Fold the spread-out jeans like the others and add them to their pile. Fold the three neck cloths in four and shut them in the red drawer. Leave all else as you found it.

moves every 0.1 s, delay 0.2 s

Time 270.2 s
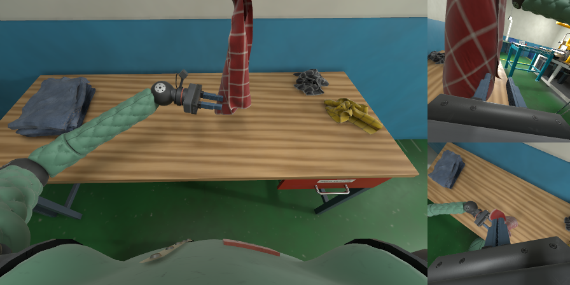C555 R513534391464587535570500571002e645528335 L508614373599509487487500401034e354627305 E500554

L517500498
L512499498
L506498498
hold
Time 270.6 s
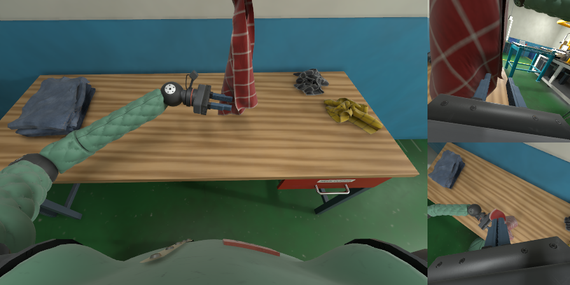C555 R513534391464587535570500571002e645528335 L516615373599509487487500401034e359628309 E500554

hold
L500499498500500500483
L500499499
hold
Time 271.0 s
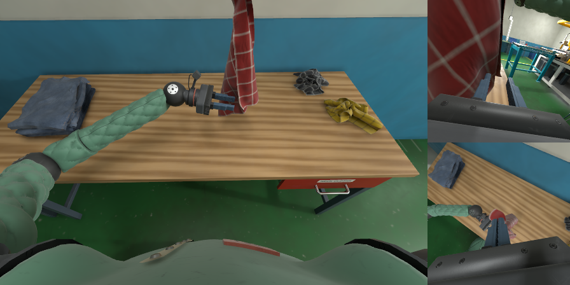C555 R513534391464587535570500571002e645528335 L518614372599509487487500401034e360628310 E500554

hold
L500499499500500500482
hold
hold
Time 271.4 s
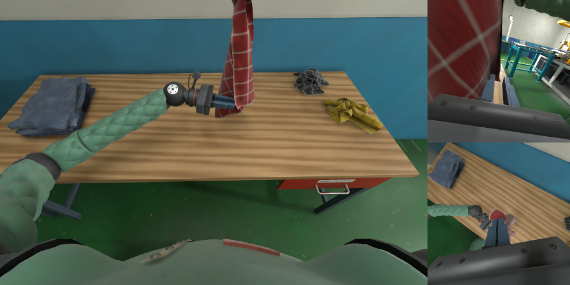C555 R513534391464587535570500571002e645528335 L518615372599509487487500401017e360628310 E500554

hold
hold
hold
hold
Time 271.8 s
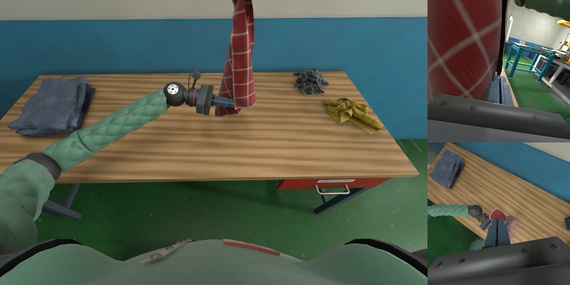C555 R513534391464587535570500571002e645528335 L518615372599509487487500401002e360628310 E500554

hold
L499498498
hold
L499499499
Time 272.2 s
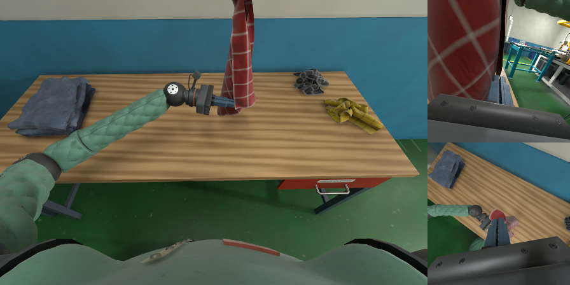C555 R513534391464587535570500571002e645528335 L518615372599509487487500401002e360628310 E500554

hold
hold
hold
hold
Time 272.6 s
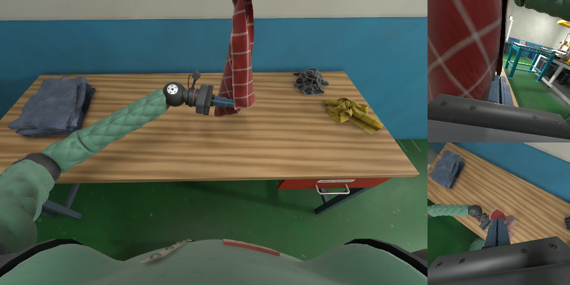C555 R513534391464587535570500571002e645528335 L517615372599509487487500401002e359628310 E500554

hold
hold
hold
hold
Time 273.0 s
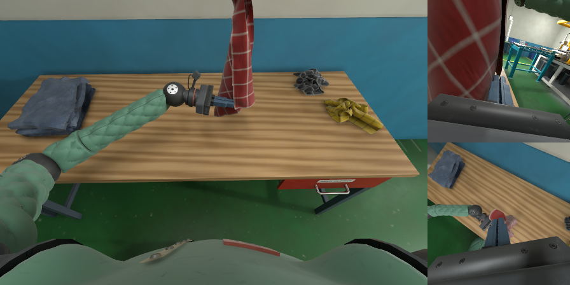C555 R513534391464587535570500571002e645528335 L517615372599509487487500401002e359628310 E500554

hold
hold
hold
hold
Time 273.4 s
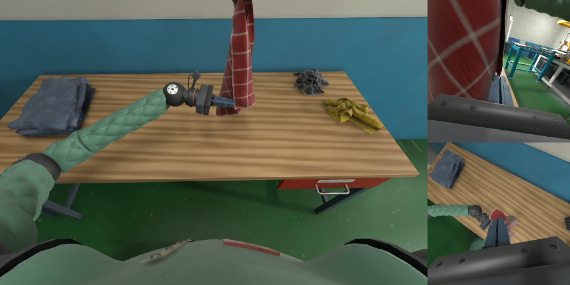C555 R513534391464587535570500571002e645528335 L517615372599509487487500401002e359628310 E500554

hold
hold
hold
hold
hold
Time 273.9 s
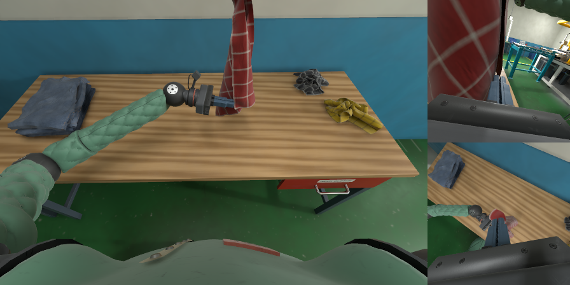C555 R513534391464587535570500571002e645528335 L517615372599509487487500401002e359628310 E500554

hold
hold
hold
L498498494
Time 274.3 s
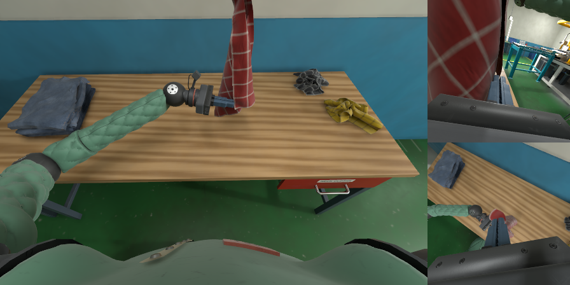C555 R513534391464587535570500571002e645528335 L517615372599509487487500401002e359628310 E500554

L497498490500500500514
L498499491
L501499495
hold
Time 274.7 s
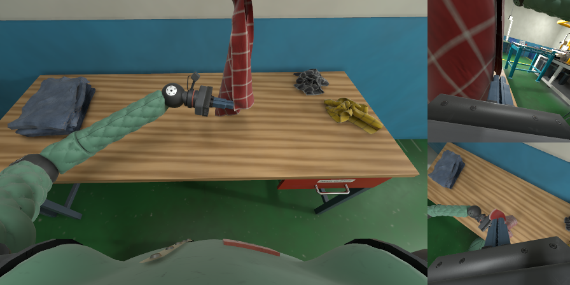C555 R513534391464587535570500571002e645528335 L517614370599509487487500401002e358628309 E500554

hold
L501499499
L502498499
L503498499
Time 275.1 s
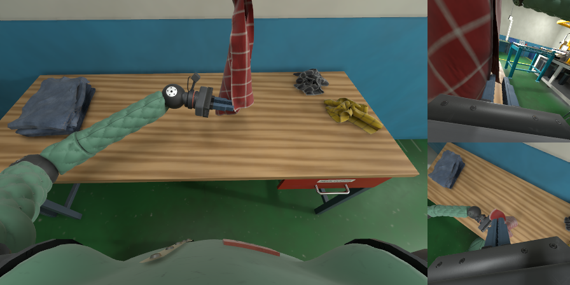C555 R513534391464587535570500571002e645528335 L517615370599509487487500401016e358628308 E500554

L505499498
L507499497
L508499498
L505499499
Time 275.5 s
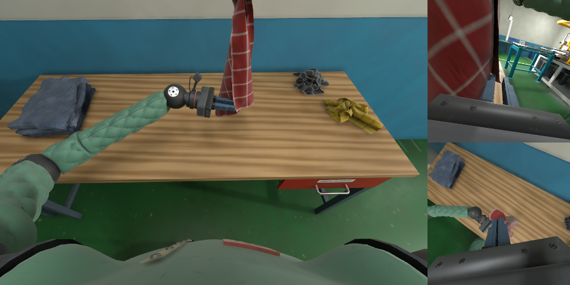C555 R513534391464587535570500571002e645528335 L519615369599509487487500401016e359629309 E500554

hold
L500498498
hold
hold
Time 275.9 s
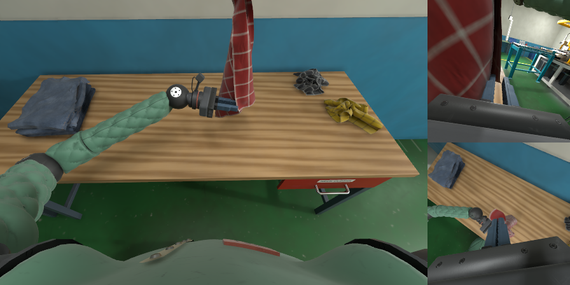C555 R513534391464587535570500571002e645528335 L521615369599509487487500401016e361629310 E500554

hold
hold
hold
hold
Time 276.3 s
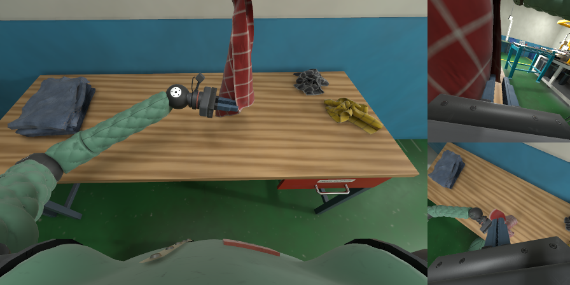C555 R513534391464587535570500571002e645528335 L521615369599509487487500401016e361629310 E500554

hold
hold
hold
hold
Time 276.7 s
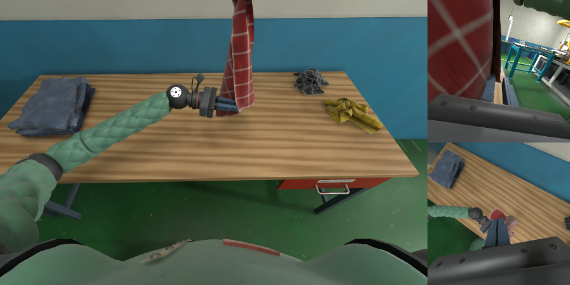C555 R513534391464587535570500571002e645528335 L521615369599509487487500401016e361629310 E500554

hold
hold
hold
hold
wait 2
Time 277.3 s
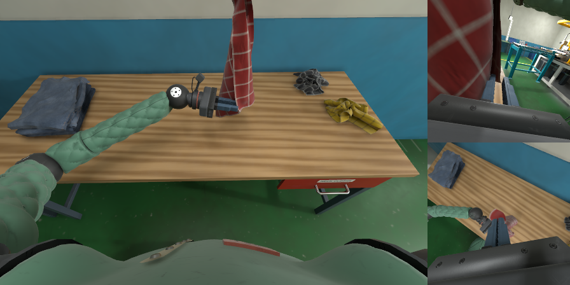C555 R513534391464587535570500571002e645528335 L521615369599509487487500401016e361629310 E500554

L500499499500499500511e502499502
L500499496500496500500e497497499
L500498494501492500515
L500499494500488500500
